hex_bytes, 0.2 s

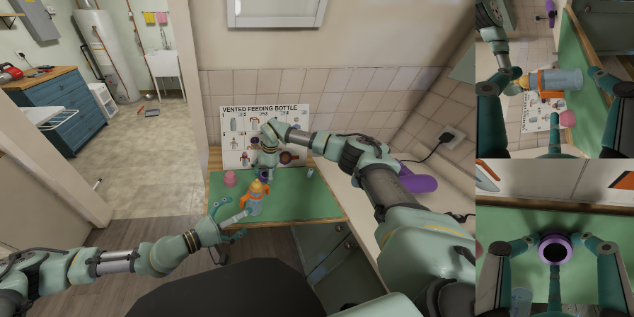R 127 564 523, 0 100 0, 93 0 -37, 56, tips 0 -35 147, 32 19 147, -31 18 147. L 6 502 290, 81 12 57, 20 86 -47, 113, tips 0 65 146, 56 -32 146, -56 -32 146. Base. Camera 594, 0 66 75, 100 0 0

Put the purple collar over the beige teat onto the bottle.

800800800800800800B998008AB7B073078778E8C978578E800800800800800800346800800800800800800800800800800800800
